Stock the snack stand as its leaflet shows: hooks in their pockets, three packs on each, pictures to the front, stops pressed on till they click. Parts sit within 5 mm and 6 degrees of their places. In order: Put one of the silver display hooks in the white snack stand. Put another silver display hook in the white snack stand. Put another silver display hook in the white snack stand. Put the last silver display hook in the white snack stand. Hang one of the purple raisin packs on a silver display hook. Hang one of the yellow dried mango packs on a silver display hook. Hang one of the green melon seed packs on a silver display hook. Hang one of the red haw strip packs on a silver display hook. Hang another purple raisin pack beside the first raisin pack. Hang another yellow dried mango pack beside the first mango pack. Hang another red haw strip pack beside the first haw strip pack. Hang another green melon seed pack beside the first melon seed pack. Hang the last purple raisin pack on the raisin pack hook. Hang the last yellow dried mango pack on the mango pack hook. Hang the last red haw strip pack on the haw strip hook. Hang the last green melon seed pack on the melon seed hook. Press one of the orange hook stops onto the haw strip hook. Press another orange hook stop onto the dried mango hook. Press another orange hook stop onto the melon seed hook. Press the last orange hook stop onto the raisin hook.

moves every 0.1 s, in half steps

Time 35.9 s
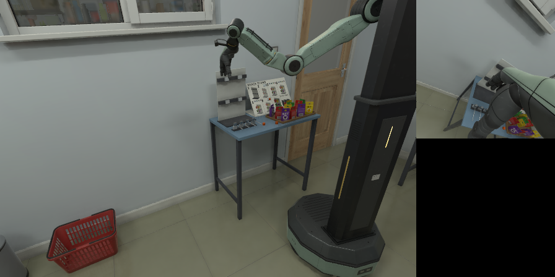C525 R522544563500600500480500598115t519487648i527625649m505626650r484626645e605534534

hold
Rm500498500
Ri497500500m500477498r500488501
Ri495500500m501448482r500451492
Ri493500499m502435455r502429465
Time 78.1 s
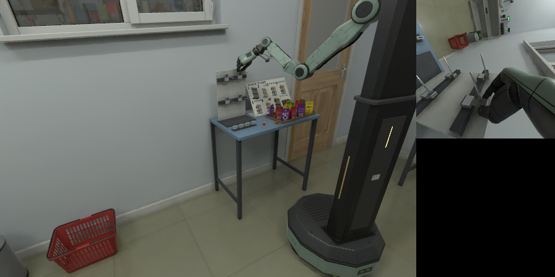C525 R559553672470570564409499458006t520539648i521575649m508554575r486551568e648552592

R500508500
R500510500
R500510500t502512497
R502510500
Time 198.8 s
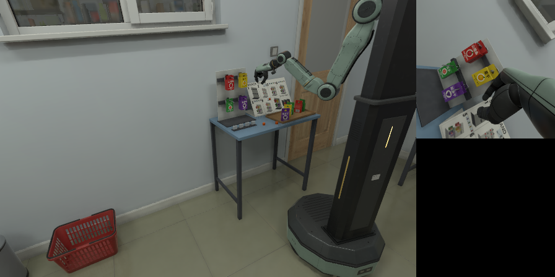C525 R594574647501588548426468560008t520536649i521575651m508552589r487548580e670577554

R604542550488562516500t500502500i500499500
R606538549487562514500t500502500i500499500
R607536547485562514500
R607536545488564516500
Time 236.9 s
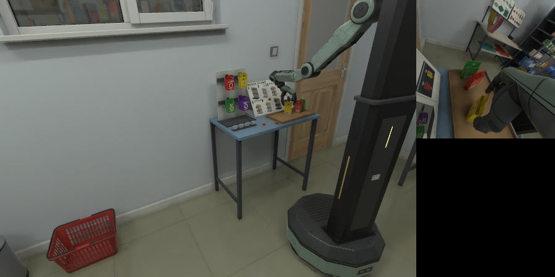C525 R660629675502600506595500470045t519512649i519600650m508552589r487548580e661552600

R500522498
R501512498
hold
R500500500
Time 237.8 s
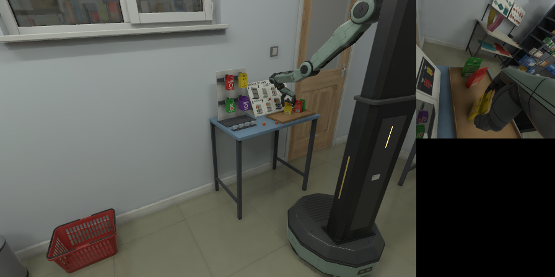C525 R660632675502600507595500469038t519517649i519595650m508552589r487548580e661550601

R500500500t500504500i500495500
Rt500504500i500495500
Rt500499500i500499500
Rt501503500i501496500r500500499
Rt501508499i501492499m500500497r500500497
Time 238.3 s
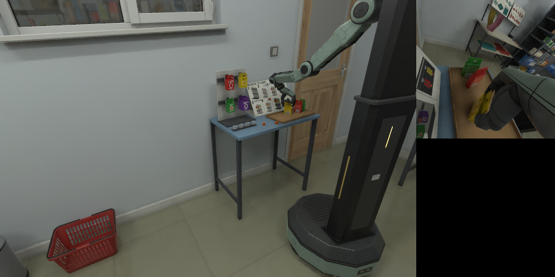C525 R660632675502600507595500469035t519518649i519593650m508552589r487548579e661551601

Rt501511499i501490499m500500496r500500496
hold
R500496500t500511499i501489499m500500496r500500496
R500478500m500500496
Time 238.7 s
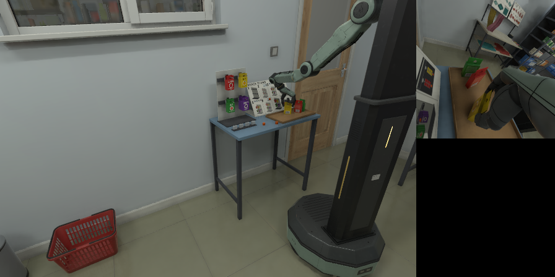C525 R660632675502600507595500469033t519520649i519592650m508552584r487548575e661551601

R498456500500498500500m500500496r500500497
R490442501500486500500m500500496r500501497
R481438499500474502500
R469446493499460502500m500500496r500501497
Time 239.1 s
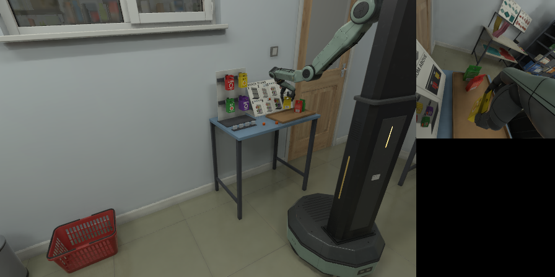C525 R657619675500600507599501483033t519520649i519591650m508552579r487549571e662556595

R458456488497446503500
R451464486499438502500m500501497r500501497
R450466482499434502500
R449466478497434503500
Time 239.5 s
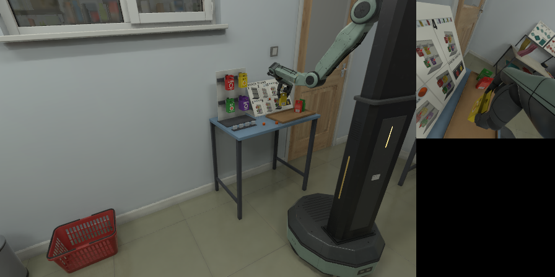C525 R646610671495600504595504531034t519520649i519591650m508553576r487550568e663564583

R448466476499436502500m500501499r499502499
R448468476499436502500
R448468476499434502500
R450468476499436502500
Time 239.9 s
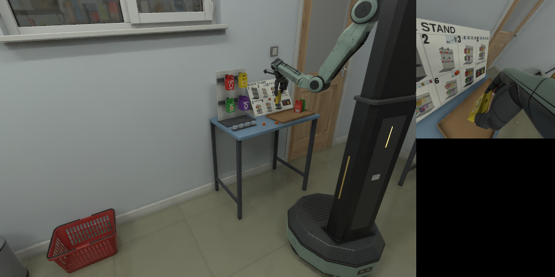C525 R634603666493600499568505573034t519520649i519591650m508554575r486552567e665570574

R449466472499436502500
R449466472499436502500
R449468472499436504500
R449466472499436504500
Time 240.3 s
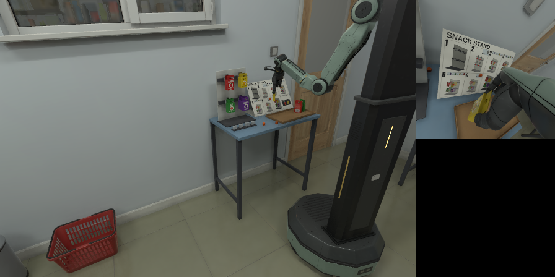C525 R622595659493600495525507597034t519520649i519591650m508554575r486552567e667573568

R449466472499436502500
R449468472499434504500
R449468470501434504500
R451468469501436504500
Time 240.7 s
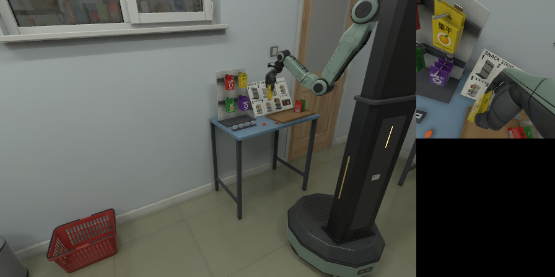C525 R611588652495600493474506596034t519520649i519591650m508554575r486552567e668573567

R449466470501436504500
R451466469501436504500
R451468469499436504500
R451468469499436504500
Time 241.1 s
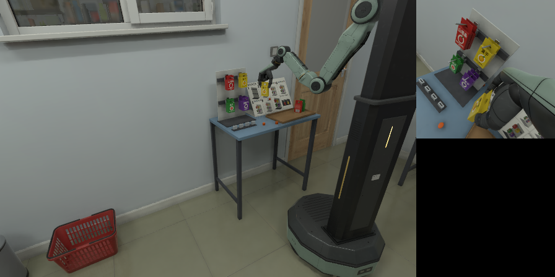C525 R600581645497600492431504572034t519520649i519591650m508554575r486552567e666571571

R453468469501436506500
R453468469501436506500
R453470469501436504500
R453470471501436504500
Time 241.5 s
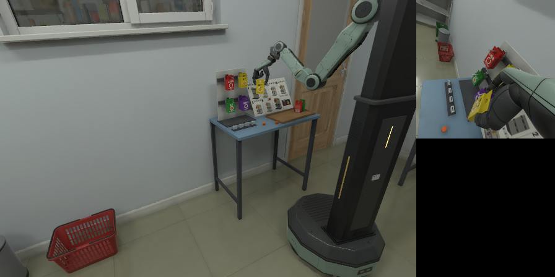C525 R589574638498600494405500530034t519520649i519591650m508554575r486552567e661567578

R452470473501436504500
R453470479499436504500
R453472487499438504500
R457474503498446500500
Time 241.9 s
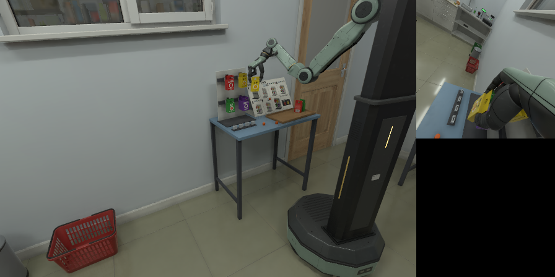C525 R579568634498600495402498482034t519520649i519591650m508554575r486552567e653558587

R463476516498454499500
R469482531497464497500
R476488541497476497500
R483490539500488498500
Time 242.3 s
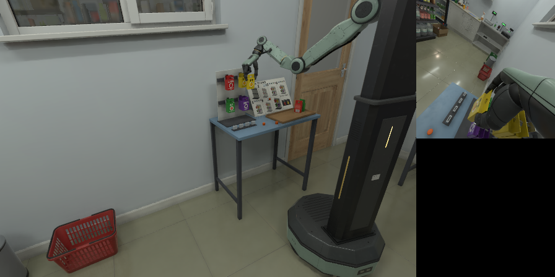C525 R572564642503600493409500459034t519520649i519591650m508554575r486552567e644544599

R488494532
R492498518500500500500
R498498507
hold
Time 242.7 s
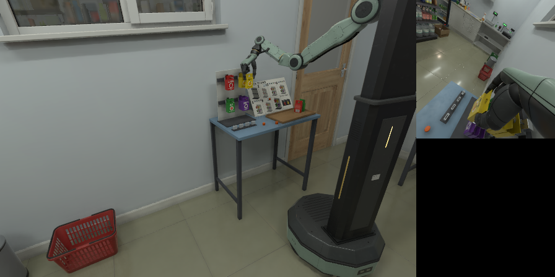C525 R571564645503600493409500458034t519520649i519591650m508554575r486552567e642538602

hold
hold
R495500512502502500500
R490500523
R487498528500502500500
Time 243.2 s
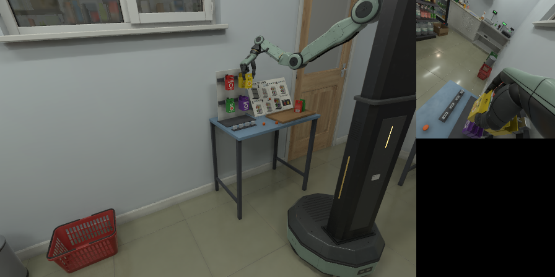C525 R570564648503600494409500459034t519520649i519591650m508554575r486552567e641536603

R487498528
R489498528
R491502527
R490504523502502501500
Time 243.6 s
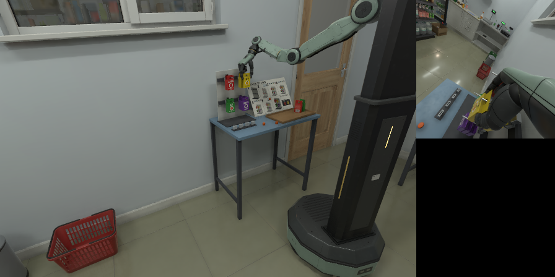C525 R567564654504600493409500460034t519520649i519591650m508554575r486552567e639529607

R492506517
R496504509
hold
hold
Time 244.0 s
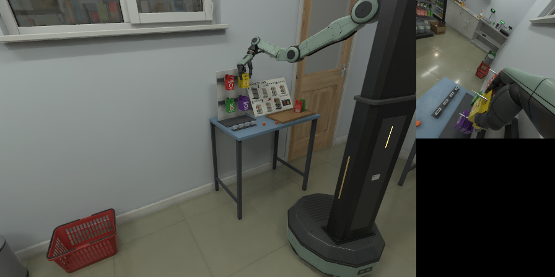C525 R566565656503600494408500460034t519520649i519591650m508554575r486552567e639527608

hold
hold
hold
Rt501508499i501492499
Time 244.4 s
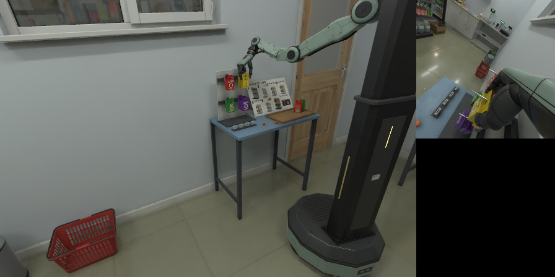C525 R566565656503600494408500460034t519520649i519591650m508554575r486552567e639527608

R500498500t500503500i500497500
Rt500499500i500501500
hold
Rt500499500i500501500
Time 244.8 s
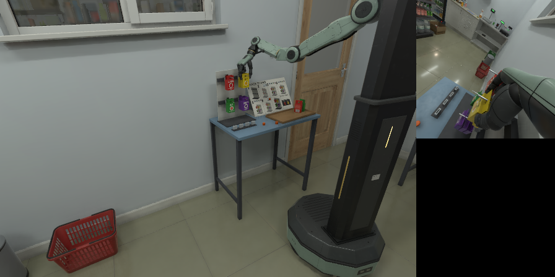C525 R566565656503600494408500460037t519518649i519593650m508554575r486552567e639527608

Rt500499500i500501500
Rt500497500i500503500
Rt500494500i500507500m500499504r500498503
Rt500491500i500509500m500498508r501497507
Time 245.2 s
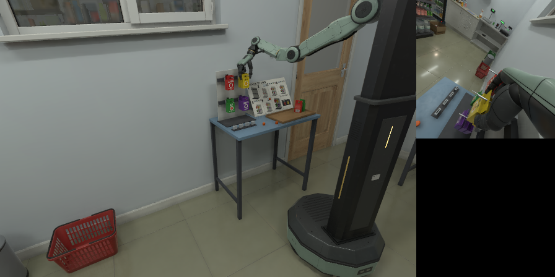C525 R566565656503600494408500460041t519515649i519596650m508554576r486552568e639527608

Rt500492500i500509500m500499510r501497509
Ri500505500m500499508r501498508
Rm500500506r500500506
Rm500500504r500500503
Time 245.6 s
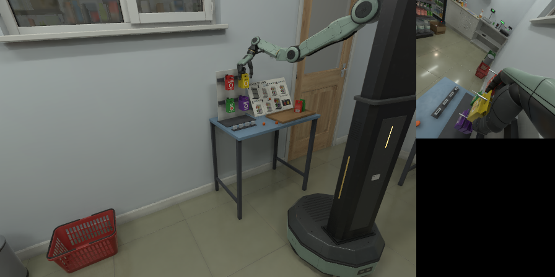C525 R566565656503600494408500460052t519508649i519605650m508552587r487548578e639527608

R500496500t500502500r500500502
R500476500t500506500i500497500
R500454502t500509500i500494500
R503438505500502498500t500511500i500491500
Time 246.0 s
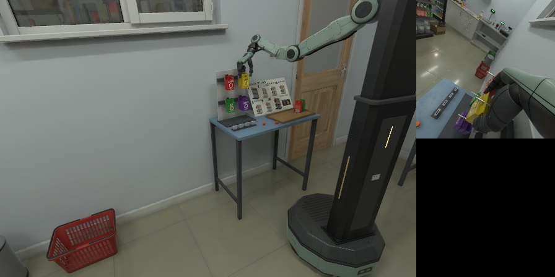C525 R566560657503600494408500460046t519512649i519602650m508552589r487548580e638525609

R510432508499508496500t500511500i500490500
R535448514500522494500t500510500i500490500
R561470519502536491500t500509500i500490500
R576492524502544491500t501509500i501489500
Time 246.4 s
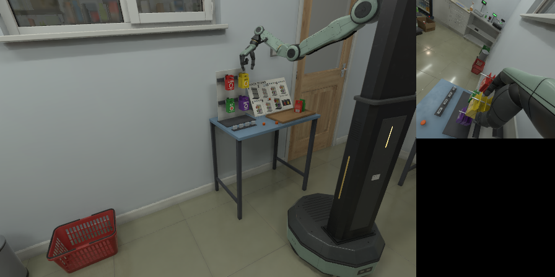C525 R573548660506600494403505476027t519525649i519590650m508552589r487548580e641526610

R583510526502552493500t500509500i501489500
R587528525505558495500t500510500i501488500
R585536524505560497500t500505500i501493500
R584540522505562497500t500504500i501494500
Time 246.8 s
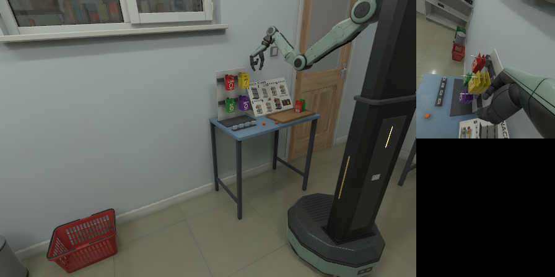C525 R592553665507600494402508519010t519535649i521577651m508552589r487548580e653542605

R584542522505562497500t500500499i500497499
R584542520505562497500t501504498i501493498m500500499r500500499
R586544519505562497500t500502500i500499500m500500501r499500500
R583544518506562499500t500502500i500498500m499500500r499500500
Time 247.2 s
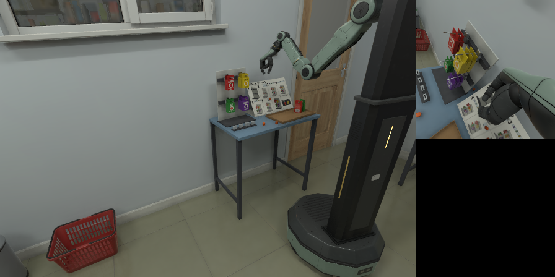C525 R611562670505600495423507563005t520538648i521571649m508552589r487548579e663556596

R583544518506562499500t500504499i500496499m500500498r500500498
R585544515505562497500t500501500i500501500m500500501r501500500
R585544515505562497500m500500501
R585544515505562497500
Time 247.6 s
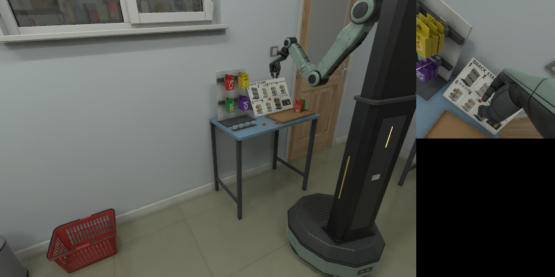C525 R630571673503600497461504592003t520540648i521572650m508552589r487548579e670565586

R585544515507562496500t500499501
R586544515507562496500
R586544515505562497500
R586544513505562497500
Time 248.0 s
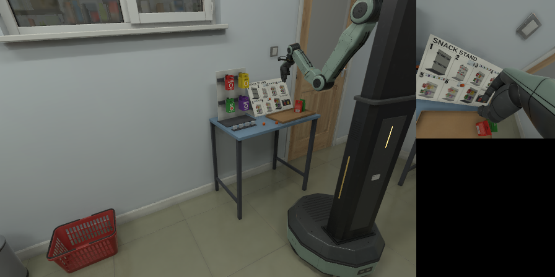C525 R649581677503600499508501600005t520539649i521573650m508552590r487548579e674570579

R584544513507562496500
R585546511507562496500
R585546511508562498500
R583550510508560498500
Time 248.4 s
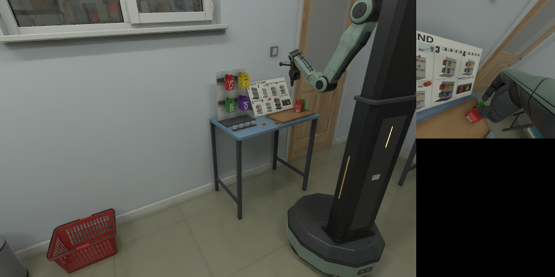C525 R668590679504600503553496584005t520539649i521573650m508552590r487548579e677571576

R577554509505556497500
R566558508505548497500
R549562506503536497500
R530564503501524498500
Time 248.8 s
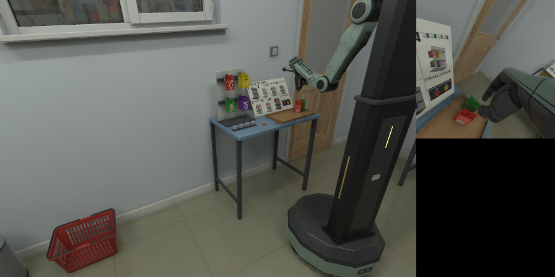C525 R683603681506600505580492559005t520539649i521573650m508552590r487548579e679571577

R513560501
R502552500
R500540500
R500526500
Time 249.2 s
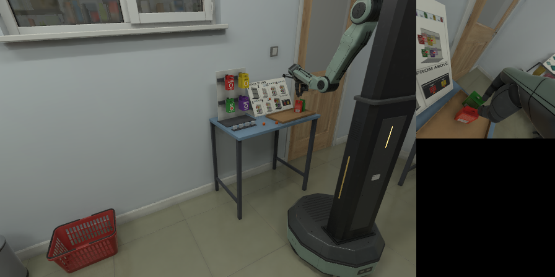C525 R685614681507600505583492556005t520539649i521573650m508552590r487548579e680572576

R500512500
hold
hold
R498520499500498500500
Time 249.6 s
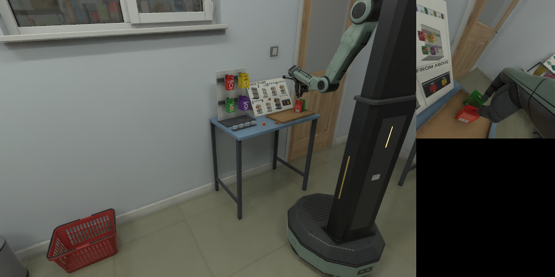C525 R685616681507600505583491556005t520539649i521573650m508552590r487548579e680572575

R498540499502496500500
R500540500
R500530500
R500518500
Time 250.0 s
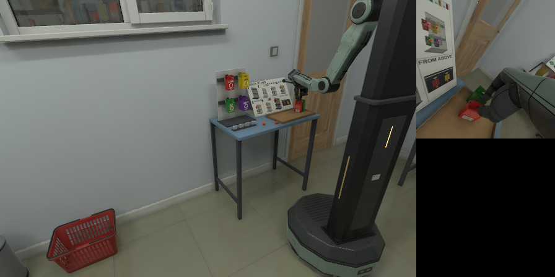C525 R684624681507600506582491557005t520539649i521573650m508552590r487548579e680573574

hold
hold
hold
R500502498t500503500i500499500
R500504498499500502500t500506500i500496500
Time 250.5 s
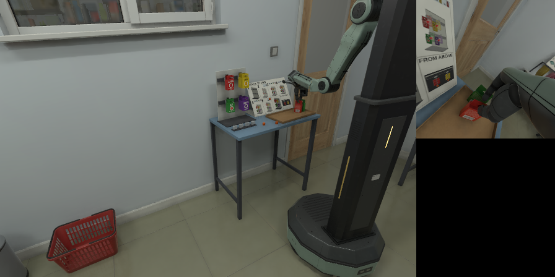C525 R684624681507600506582491557005t520539649i521573650m508552590r487548579e680573574

hold
Rt500506500i501496500
Rt500505500i501496500
Rt500505499i501496500
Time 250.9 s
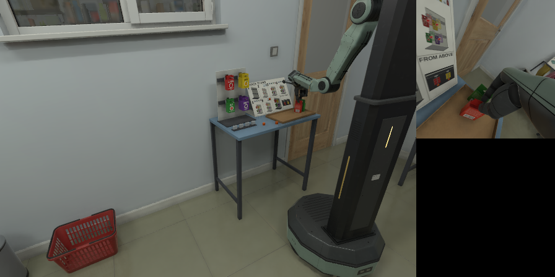C525 R684625681506600505582492557000t520546649i522568650m508552590r487548579e680573574

Rt500505499i500496500
Rt500501500i500495500
Rt500503499i500497499m500500499
Rt500507498i501494497m500500496r500501497
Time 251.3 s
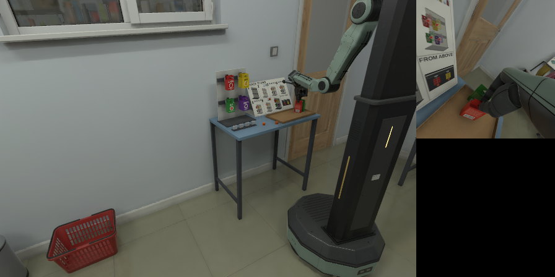C525 R684625681506600505582492557000t520547649i522565651m508552590r487548579e680573574

R502498500t501508497i501494497r500500496
R502478500t501509497i501493497m500500496
R500452500t501507498i501492498m500500496r500500497
R498430500m500500496r500500497
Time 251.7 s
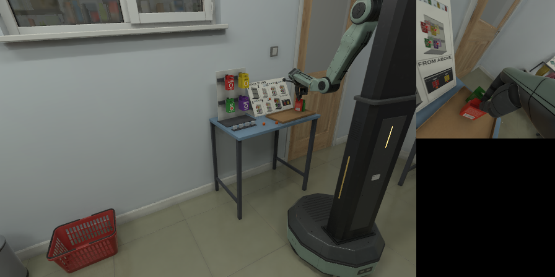C525 R684620681506600506582492557000t520549648i522566650m508552585r487548575e680573574

R498418499500498500500m500500496r500500497
R486418493498488499500m500500496r500500497
R469428485496474499500m500500496r500501497
R447450470494456501500
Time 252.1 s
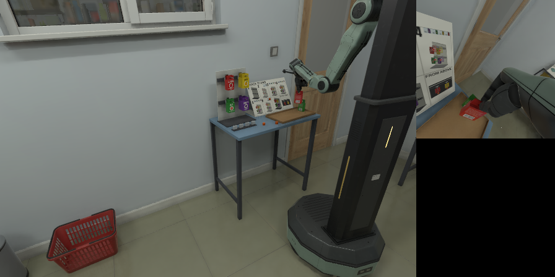C525 R681602679506600505575492565000t519549649i522565650m508553579r487549571e680573574

R429474458492442502500m500501497r499501497
R420490455492436500500
R418498453494434501500
R418502453492434502500m500501499r500502499
